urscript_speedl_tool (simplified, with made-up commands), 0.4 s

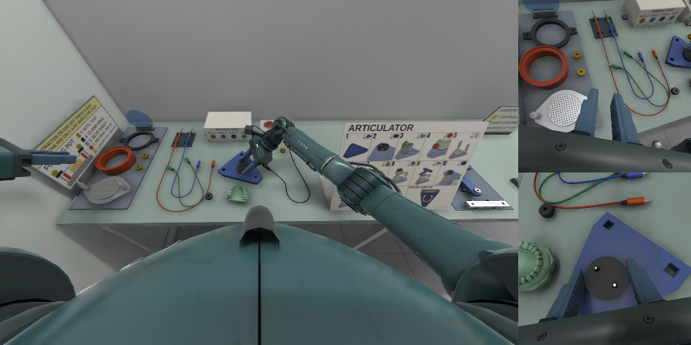R -59 507 426, -66 73 -16, -23 1 97, 52. L -474 311 289, 29 71 64, 91 0 -42, 17. Base. Head 0 52. Camera 543, 0 79 62, 100 0 0

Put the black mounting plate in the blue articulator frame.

right: speedl(in_tool([0.001, 0.000, -0.002, 0.00, 0.02, 0.00]), a=5)
right: rq_move(104)
left: speedl(in_tool([0.000, 0.000, 0.000, 0.00, 0.00, 0.00]), a=5)
left: rq_move(215)
set_base([0.000, 0.000, 0.000])
set_head([0.00, 0.00])
